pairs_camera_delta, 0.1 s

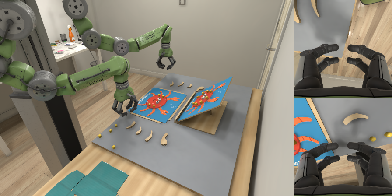R -102 73 917, 7 84 53, -74 40 -54, 19, tips 18 -18 131, 18 17 131, -18 17 131, -18 -17 130. L 135 -209 1279, 7 85 52, -93 -14 35, 19, tips 18 17 131, 18 -17 131, -18 -17 130, -18 17 130. Base. Camera 580, -6 -85 -53

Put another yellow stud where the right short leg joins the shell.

R: position x=-36 y=+21 z=-25 rotation rx=+0.3 ry=+6.6 rz=+4.9 grip=-1 thumb thumb_x=+0 thumb_y=+0 thumb_z=+0 index index_x=+0 index_y=+0 index_z=+0 middle middle_x=+0 middle_y=-1 middle_z=+0 ring ring_x=+0 ring_y=+0 ring_z=+0 | L: position x=+0 y=+0 z=+0 rotation rx=+0.1 ry=+0.0 rz=+0.0 grip=-1 thumb thumb_x=+0 thumb_y=-1 thumb_z=+0 index index_x=+0 index_y=+0 index_z=+0 middle middle_x=+0 middle_y=+0 middle_z=+0 ring ring_x=+0 ring_y=-1 ring_z=+0
